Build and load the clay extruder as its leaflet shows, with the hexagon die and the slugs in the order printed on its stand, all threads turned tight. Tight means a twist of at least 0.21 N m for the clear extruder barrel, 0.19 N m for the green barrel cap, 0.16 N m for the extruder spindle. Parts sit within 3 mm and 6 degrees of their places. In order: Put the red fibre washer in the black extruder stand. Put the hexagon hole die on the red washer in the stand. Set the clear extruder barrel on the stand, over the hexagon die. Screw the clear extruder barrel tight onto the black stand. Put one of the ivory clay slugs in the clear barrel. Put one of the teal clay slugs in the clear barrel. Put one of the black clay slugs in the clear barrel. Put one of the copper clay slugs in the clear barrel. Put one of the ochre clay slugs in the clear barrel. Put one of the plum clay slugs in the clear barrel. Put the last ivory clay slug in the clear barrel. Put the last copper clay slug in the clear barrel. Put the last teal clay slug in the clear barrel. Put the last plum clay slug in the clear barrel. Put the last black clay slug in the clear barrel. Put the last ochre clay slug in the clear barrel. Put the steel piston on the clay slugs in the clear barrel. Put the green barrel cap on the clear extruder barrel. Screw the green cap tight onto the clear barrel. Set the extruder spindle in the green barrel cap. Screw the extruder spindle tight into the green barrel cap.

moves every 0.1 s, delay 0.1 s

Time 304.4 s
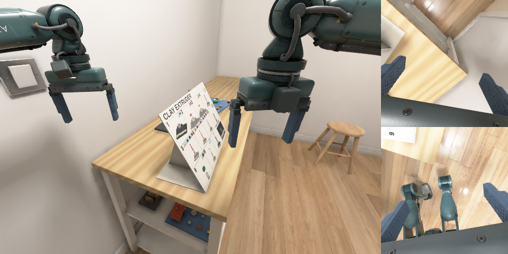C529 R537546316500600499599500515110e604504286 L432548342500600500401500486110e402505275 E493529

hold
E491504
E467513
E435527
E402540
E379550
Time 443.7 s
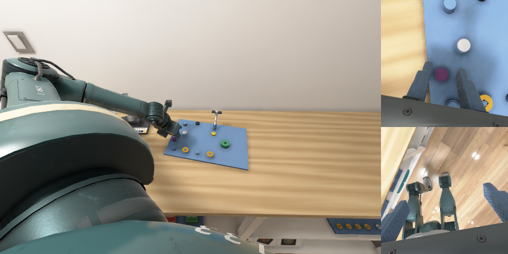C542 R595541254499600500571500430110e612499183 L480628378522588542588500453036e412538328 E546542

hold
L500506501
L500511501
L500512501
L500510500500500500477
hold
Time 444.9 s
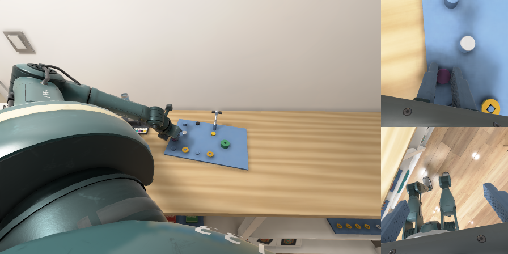C542 R595541254499600500571500430110e612499183 L480633379522588542588500453021e413541329 E546542

L497475502
L487465507
L476460514
L469460519e489466483
L465462522e489470481
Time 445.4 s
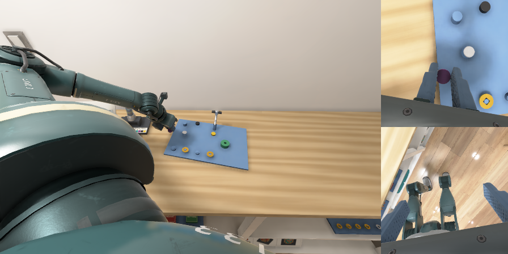C542 R595541254499600500571500430110e612499183 L474619382522588542588500453020e409530325 E546542

L464462523
L464462522
L464462522
L463463521
L459467517
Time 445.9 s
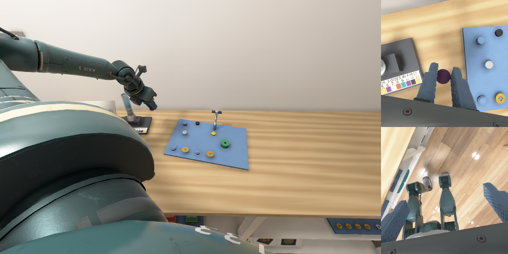C542 R595541254499600500571500430110e612499183 L454597394522588542588500453020e404516315 E546542

L454473513
L452484506
L453494499
L463500496500501500500
L476503495
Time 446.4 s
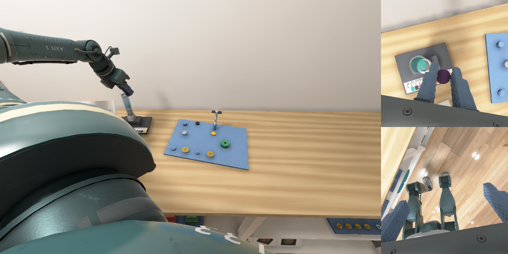C542 R595541254499600500571500430110e612499183 L427585398522588542588500453020e399515305 E546542

L489503497
hold
hold
L500500500
hold
L501500506
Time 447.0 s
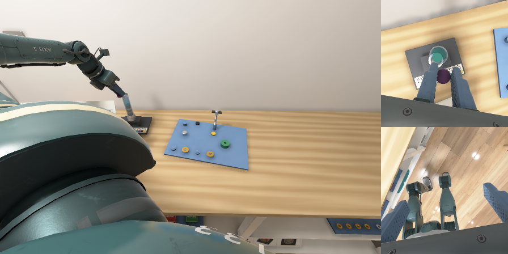C542 R595541254499600500571500430110e612499183 L422586397522588541588500453020e398515304 E546542

L503500517
L504503521
L503506517500499500500
L501507510
L500507504
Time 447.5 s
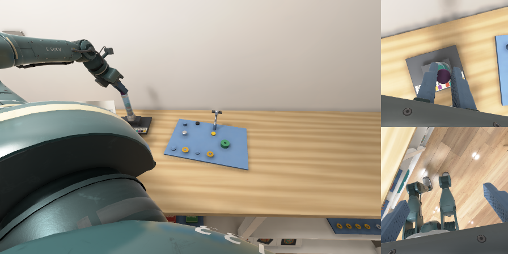C542 R595541254499600500571500430110e612499182 L423587404522588541588500453020e401519310 E546542

L500505501
hold
hold
hold
L500500499500500500510
hold
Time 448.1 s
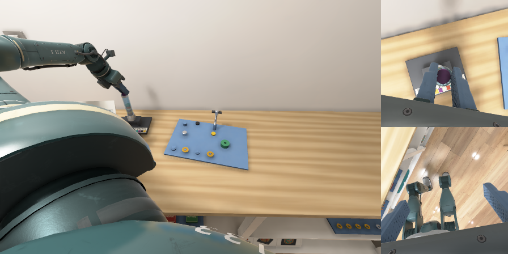C542 R595541254499600500571500430110e612499183 L423589405522588542588500453020e401520311 E546542

L500500500
hold
L505498501500502500500
L513494501500505500500
L526499502500509500500
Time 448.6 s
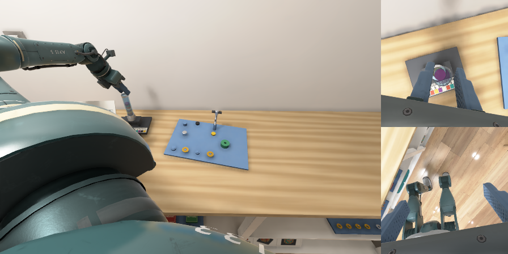C542 R595541254499600500571500430110e612499183 L424589406523588541588500452030e401520311 E546542

L542510504500513500500
L552519506500517500500
L556521506500518500500
L557520504500518500500
L557519503500519500500
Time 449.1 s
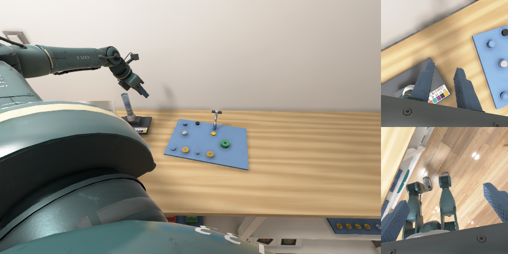C542 R595541254499600500571500430110e612499183 L447594408532588534572500431030e406528321 E546542

L557518503500519500500
L558517502501518500500
L558516501501518499500
L558515500500519499500e537527521
L557516499500519500506
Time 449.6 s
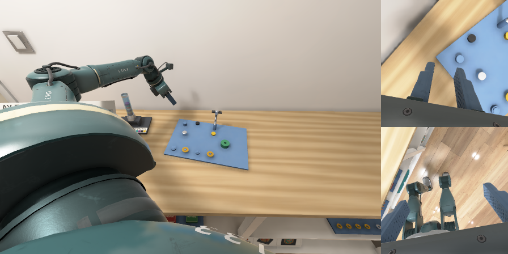C542 R595541254499600500571500430110e612499183 L480605410543588520543500410030e420547334 E546542

L556519498501519500500
L547528494500518500500
L533537489500517500500
L519538489501512500500
L508531494501505500500
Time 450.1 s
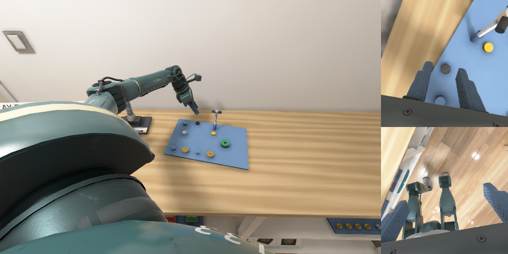C542 R595541254499600500571500430110e612499183 L508621408547588502506499400036e444561343 E546542

L502518498500501500500
L500507499
L500501500
hold
hold
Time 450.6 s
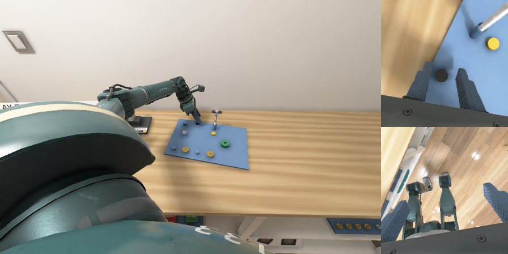C542 R595541254499600500571500430110e612499183 L509627407547588501504500400036e446563343 E546542

L500506501
L500512501
L500513500
L499510500500500500477
L500505500
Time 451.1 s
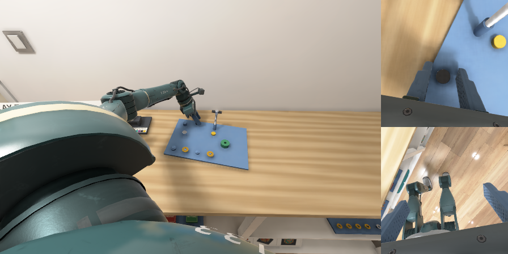C542 R595541254499600500571500430110e612499183 L509632407547588501504500400036e448565342 E546542

hold
L500500500
hold
hold
L500498500
L499486501500500500490
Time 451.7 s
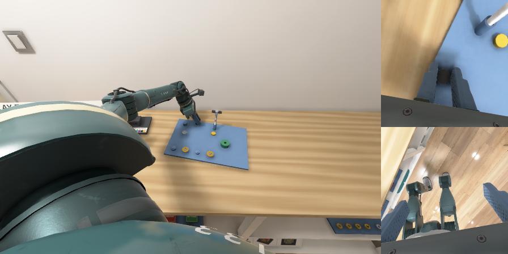C542 R595541254499600500571500430110e612499183 L509633407547588501504500400021e448565342 E546542

L497471502500499500500
L488459504500493500500
L478453505500487500500
L463457499500483500500
L452466491499482500500
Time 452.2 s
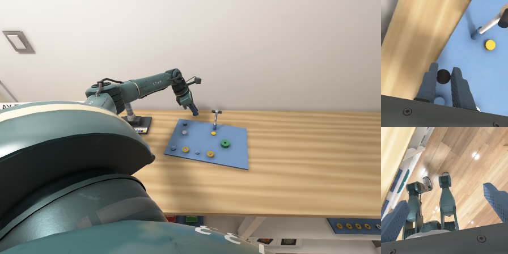C542 R595541254499600500571500430110e612499183 L501613408546588509518500402021e432554340 E546542

L447470487499482499500
L447471487500482499500
L447471487500482500500
L447472487499482500500
L445474489499481500500
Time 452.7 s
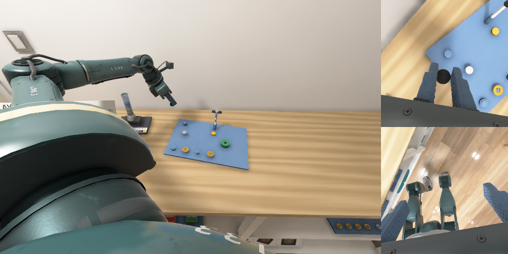C542 R595541254499600500571500430110e612499183 L475598401541588523548501412021e411537327 E546542

L442477491499481500500
L441482494499481500500e482472467
L440486497500481500500e486480471
L440492501500482500500
L444496503500484501500
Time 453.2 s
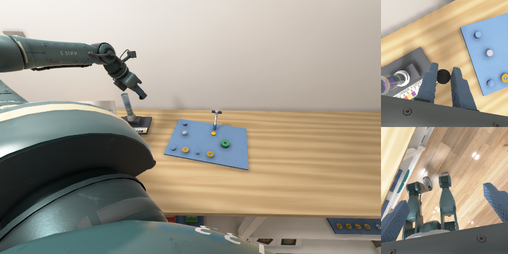C542 R595541254499600500571500430110e612499183 L443586396531588536577500436021e400519309 E546542

L457498503500488501500
L471500503500491500500
L485501502
hold
L500500500
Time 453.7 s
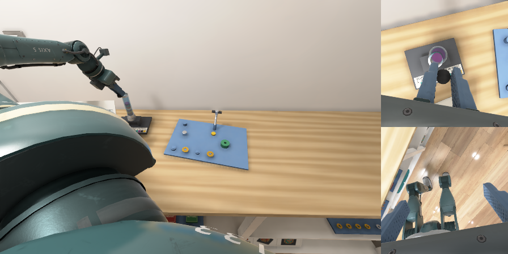C542 R595541254499600500571500430110e612499183 L422585397523588542588500453021e398516303 E546542

hold
hold
hold
L502500512
L504501522
L504505520
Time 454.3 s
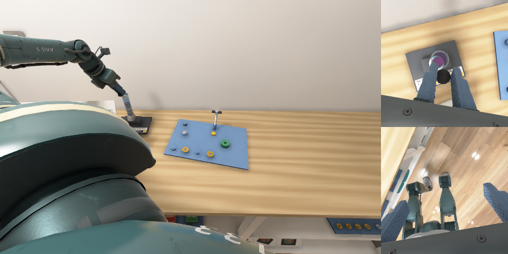C542 R595541254499600500571500430110e612499183 L423585401523588542588500453021e399517305 E546542

L502507513
L501506506
L500506502
hold
hold
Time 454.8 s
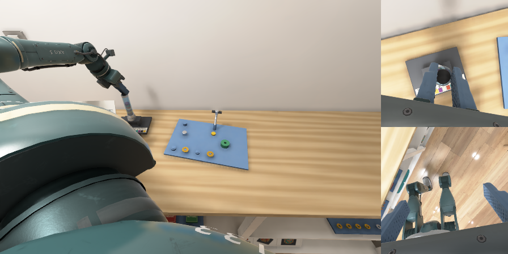C542 R595541254499600500571500430110e612499183 L423589405522588542588500453021e401521311 E546542

hold
L500500500500500500510
hold
hold
hold
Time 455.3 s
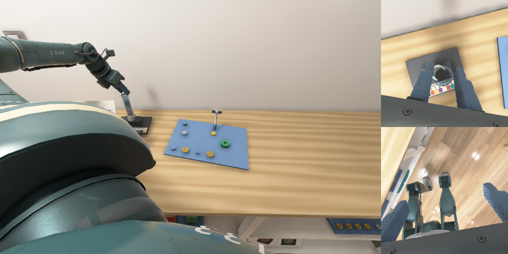C542 R595541254499600500571500430110e612499183 L423589405522588542588500453031e401521311 E546542

L505497499499499500500
L513492497
L527494495500498500500
L543503492500497500500
L553512490500496501505e507499510
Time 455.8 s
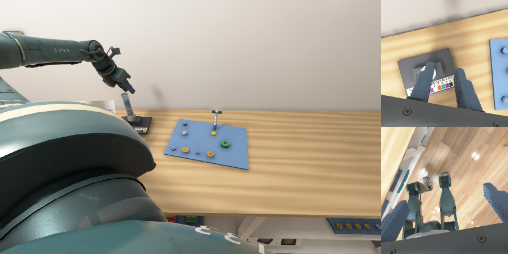C542 R595541254499600500571500430110e612499183 L432587404521588542589500455031e401519311 E546542

L556516490500496500500
L556517490500496499500
L556520490500495500500
L555521490500495500500
L555522490500496500500
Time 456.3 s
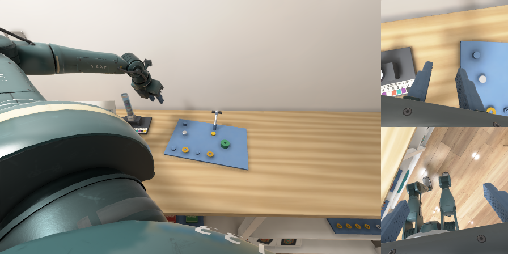C542 R595541254499600500571500430110e612499183 L467598398517589543593500463036e408527323 E546542

L555522490500496500500
L554522490500496500500
L554522490500496499500
L555522490500496499500
L555522491501496500500e544545515
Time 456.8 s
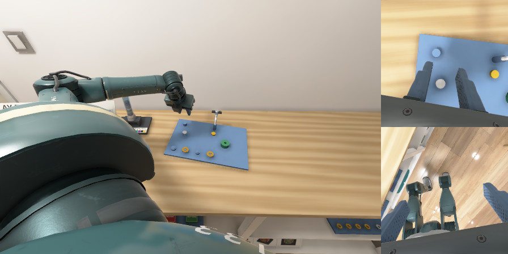C542 R595541254500600500571500430110e612499183 L498610394514589544595499470036e424555335 E546542

L555522491501496500500e548539512
L553522490500496500500e549534508
L550523490500496500500
L538523492500497500500
L520523496
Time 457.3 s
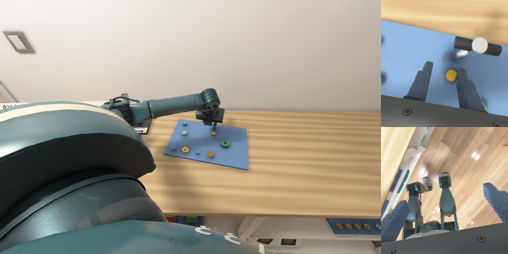C542 R595541254500600500571500430110e612499183 L524622390511588545597500477036e445571339 E546542

L506517499
L501508499
hold
hold
hold
L500506501
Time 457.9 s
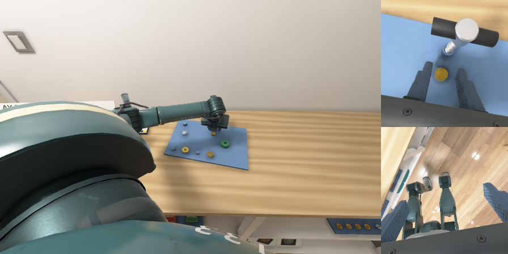C542 R595541254499600500571500430110e612499183 L527628389511588545597500478036e451575338 E546542

L500512501
L501513500
L500510500500500500477
L500505500
L500501500
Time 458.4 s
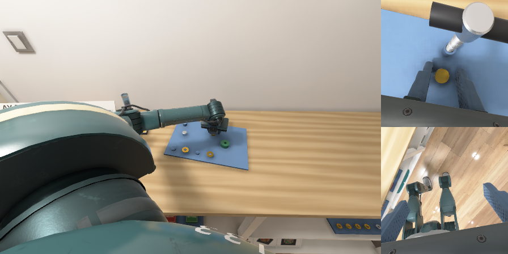C542 R595541254499600500571500430110e612499183 L527633389511589545597500477026e451577337 E546542

L500500500
L500498500
L498486500
L493473501
L476469503500501500500
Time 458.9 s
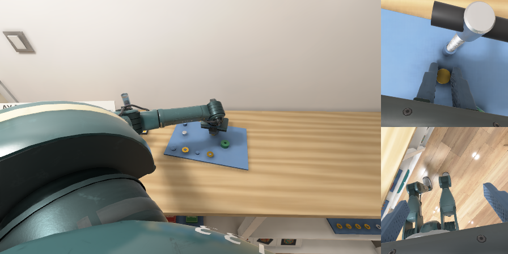C542 R595541254499600500571500430110e612499183 L526629389511588545597500477021e449574338 E546542

L458472504500503500500
L447475505500504500500
L444477506500504500500
L444478506500504500500
L444479506500505501500
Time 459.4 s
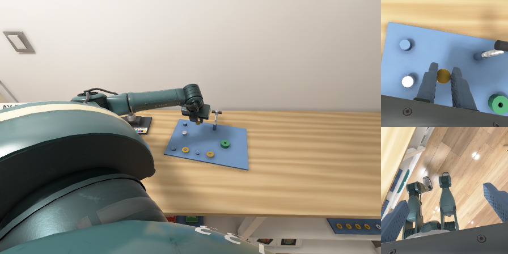C542 R595541254499600500571500430110e612499183 L504615391513588545596500472021e428561336 E546542

L444478506499505501500
L444478505499504500500
L443478505500504500500e476441474
L443478506500504500500
L443478506500504500500
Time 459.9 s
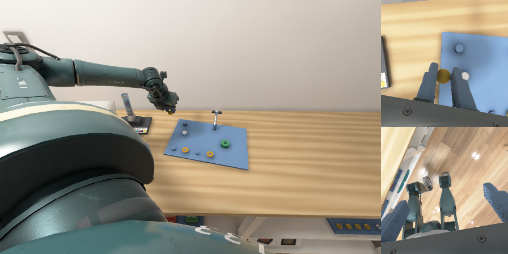C542 R595541254499600500571500430110e612499183 L473603393517588544593500464021e409529324 E546542

L444479506500504500500
L444478506500504500500
L444478506500504500500
L446480505500504500500
L451483504499504500500
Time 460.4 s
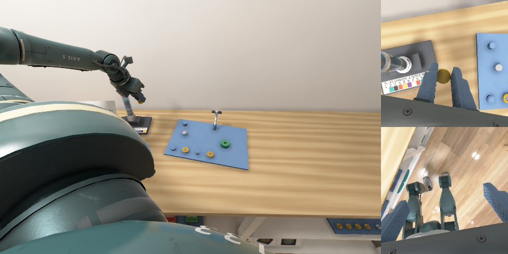C542 R595541254499600500571500430110e612499183 L438589396521588543590500457021e401513307 E546542

L462490504499503501500
L474496503500502501500
L487499501
hold
hold
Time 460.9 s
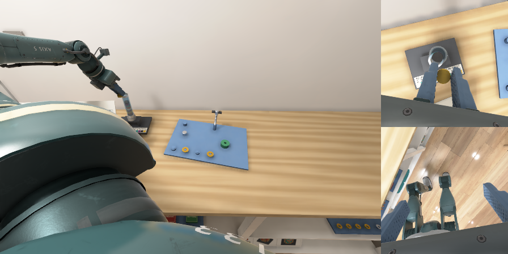C542 R595541254499600500571500430110e612499183 L422585397522588542588500453021e399514303 E546542

L500501500
L500500502
L502500512
L504501522
L504505520
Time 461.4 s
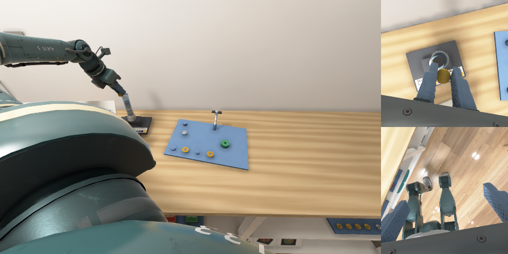C542 R595541254499600500571500430110e612499183 L423585400522588541588500453021e399515306 E546542

L502507513
L500507506
L500506502
L500504500
hold
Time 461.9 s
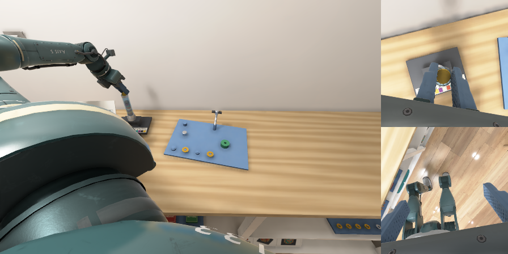C542 R595541254499600500571500430110e612499183 L423589405522588542589500454021e401520311 E546542

hold
hold
L500500500500501500510
hold
hold
hold
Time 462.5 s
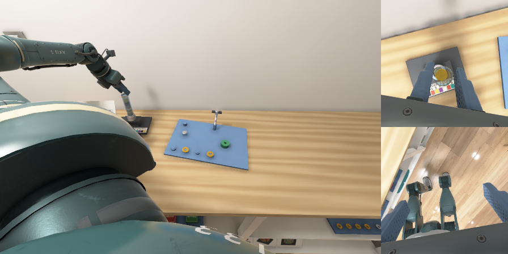C542 R595541254499600500571500430110e612499183 L423589405522588541588500453031e401520311 E546542

L504496499500499500500e499500498
L511489497500497500500e499497497
L524490493500495500500
L540498488500492500500
L550510486500490500505
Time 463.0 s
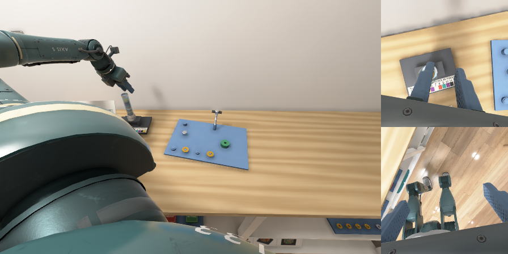C542 R595541254499600500571500430110e612499183 L434586403519588543592500460031e402516311 E546542

L550520486500489500500
L548527486500489499500e512506519
L547531486499489499500e510520522
L547532487500488500500
L546532488500488500500
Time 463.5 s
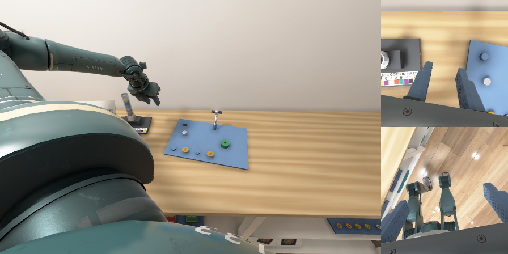C542 R595541254500600500571500430110e612499183 L462601395509588546598500479036e408522322 E546542

L546531488500489500500
L546532487500489500500
L544532487501489500500
L540531489501490500500
L530529492500492500500
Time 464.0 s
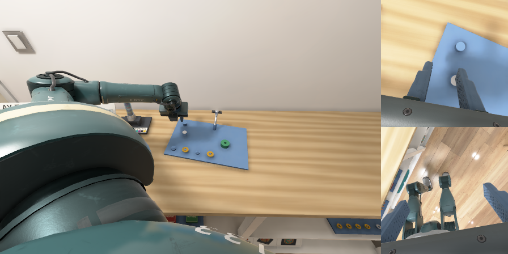C542 R595541254499600500571500430110e612499183 L486618389500588547600500500036e420554333 E546542

L516525495
L506517498
L501508499
hold
hold
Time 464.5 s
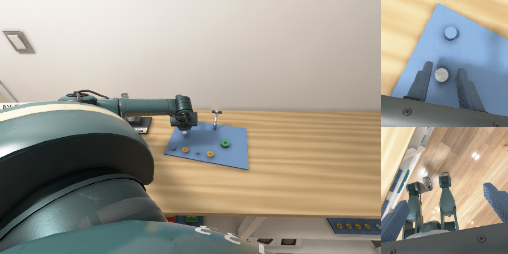C542 R595541254499600500571500430110e612499183 L491626388498588547600500504036e425562333 E546542

L499506500
L499512501
L500512501
L500509500500500499477
L500505499
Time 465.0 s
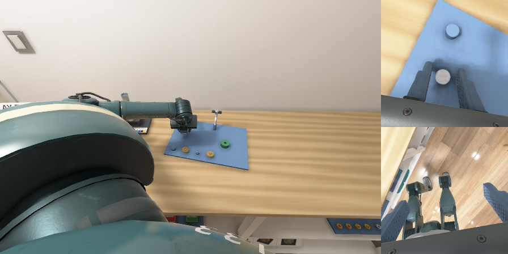C542 R595541254499600500571500430110e612499183 L491631388499588547600500503033e425564333 E546542

L500502500
hold
hold
hold
L500498500
L499487501
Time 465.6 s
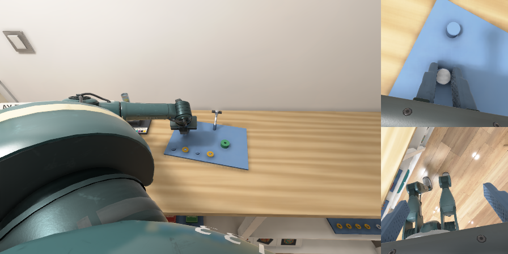C542 R595541254499600500571500430110e612499183 L491631388499588547600500503021e425564333 E546542

L495474501
L481466503500504500500
L467464505500508500500
L457465507500510500500
L453467507500511500500
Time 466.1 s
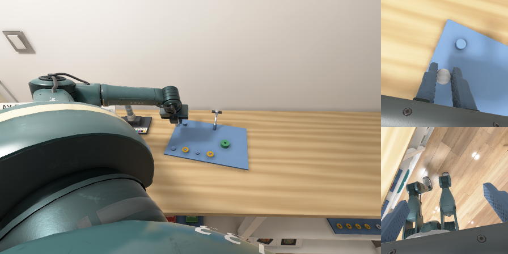C542 R595541254499600500571500430110e612499183 L480616390503588547600499495021e417549331 E546542

L453467507500511500500e482431476
L452468507500511500500e487443473
L451468508500511500500
L451468508500511500500
L451471508500511501500
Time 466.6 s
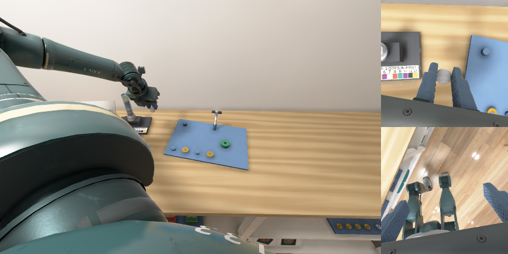C542 R595541254499600500571500430110e612499183 L453598393513588546597500474021e407515318 E546542

L451474508500511501500e484498475
L451478507499511500500
L454483506499511500500
L465489505500508500500
L477493504501505500500
